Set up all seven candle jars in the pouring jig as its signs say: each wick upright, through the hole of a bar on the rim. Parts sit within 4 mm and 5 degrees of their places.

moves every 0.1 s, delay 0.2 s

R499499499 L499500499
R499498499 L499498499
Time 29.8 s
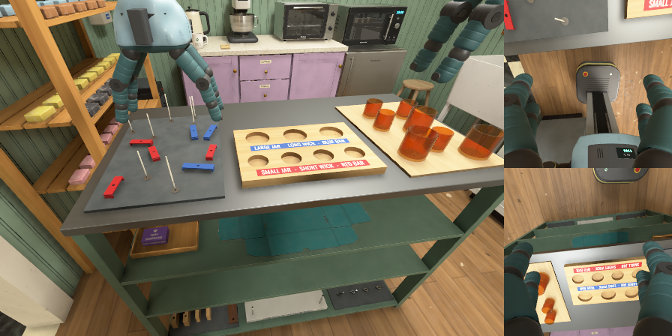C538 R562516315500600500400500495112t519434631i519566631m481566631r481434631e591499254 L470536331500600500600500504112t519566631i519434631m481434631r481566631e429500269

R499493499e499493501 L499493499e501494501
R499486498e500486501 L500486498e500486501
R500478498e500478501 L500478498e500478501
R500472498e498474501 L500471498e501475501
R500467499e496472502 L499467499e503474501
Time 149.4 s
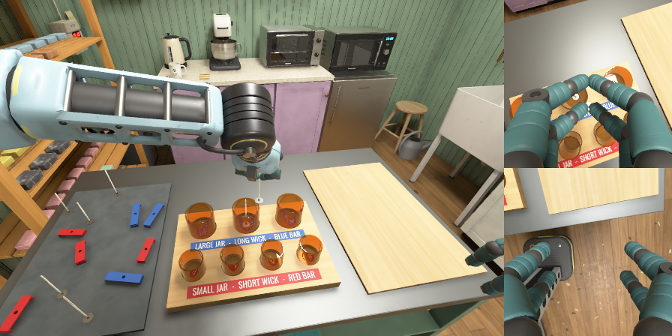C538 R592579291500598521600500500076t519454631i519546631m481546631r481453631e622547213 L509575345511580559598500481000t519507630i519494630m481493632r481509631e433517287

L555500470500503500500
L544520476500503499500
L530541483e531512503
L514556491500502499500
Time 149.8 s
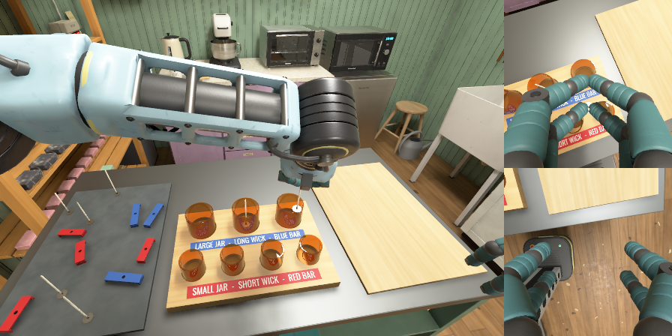C538 R592579291500598521600500500076t519454631i519546631m481546631r481453631e622547214 L530574334512580559598501479000t519507630i519494630m481493632r481509631e449517287

L504562496
L500559498
L499553498
L499541498
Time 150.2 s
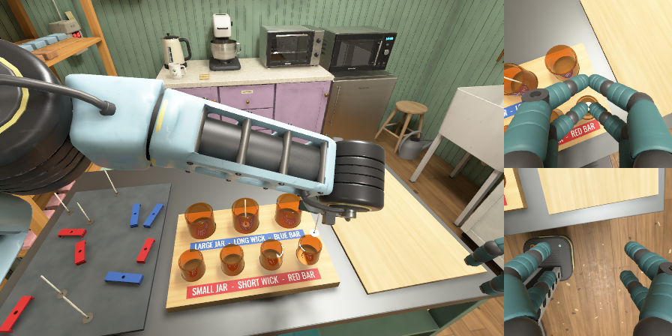C538 R592579291500598521600500500076t519454631i519546631m481546631r481453631e622547214 L534592332513580559597500477000t519507630i519494630m481493632r481509631e456524290

L499531498500501500500
L498518499
hold
hold
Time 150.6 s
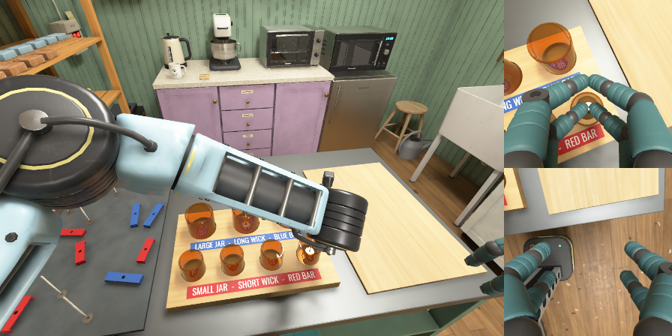C538 R592579291500598521600500500076t519454631i519546631m481546631r481453631e622547213 L534606332514580558597500477000t519507630i519494630m481493632r481509631e458529291

hold
hold
hold
hold
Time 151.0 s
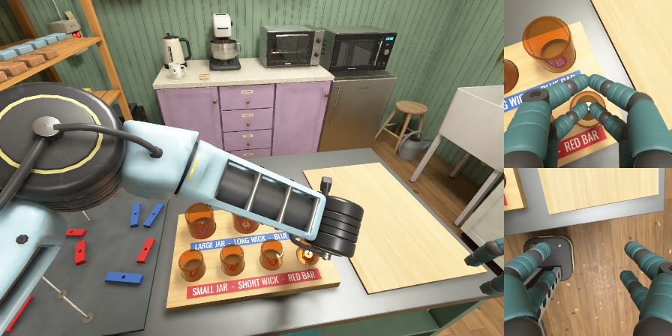C538 R592579291500598521600500500076t519454631i519546631m481546631r481453631e622547213 L534608332514580558597500476000t519507630i519494630m481493632r481509631e458529292

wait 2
L498502498
L498505498
L498507498
L498506499
hold
L499501499
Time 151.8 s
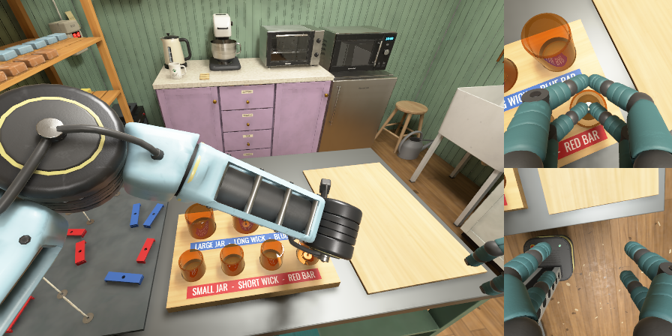C538 R592579291500598521600500500076t519454631i519546631m481546631r481453631e622547213 L534609332514580558597500476000t519507630i519494630m481493632r481509631e458530292

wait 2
Lt500500499i500502499m500504498r500496498
Lt500505500i500495500m500499499r500500499
Lt500511501i500488501m500493500r500506500
Lt500511501i500487501m500491500r500507500
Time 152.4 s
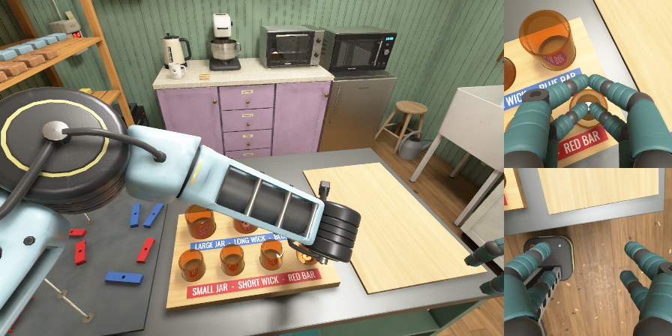C538 R592579291500598521600500500076t519454631i519546631m481546631r481453631e622547213 L534610332514580558597500476000t519508630i519494630m481493631r481509631e459530292

Lt500507501i500491501m500492500r500507500
Lt500502500i500497500m500496500r500504500
L499494499
L499484499t500499500i500501500
